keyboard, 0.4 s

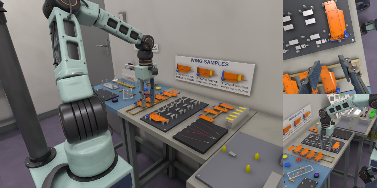R 8 369 810, 0 100 -1, -75 0 -67, 49. Base. Camera 423, -3 38 92, 100 7 0

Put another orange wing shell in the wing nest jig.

> a17 f2 w51 q1
